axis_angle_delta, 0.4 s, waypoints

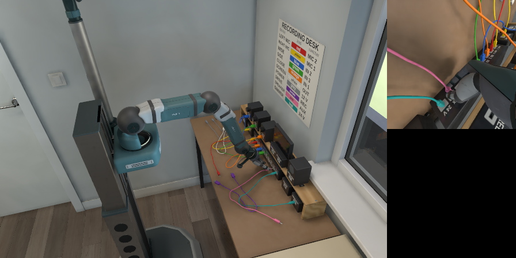R 701 52 40, 61 -53 -60, 26 84 -48, 0, tips 6 36 124, 16 55 125, 6 46 62. Base. Camera 164 -1003 1219, 12 79 -60, 97 -21 -9

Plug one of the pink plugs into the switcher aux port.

position: 0.0 0.0 0.0; rotation: 0.77 0.39 -0.51 0.2; thumb: 0.6 1.0 -0.2; index: 0.2 -0.9 -0.3; middle: 0.0 0.0 0.0
base: 0.0 0.0 0.0
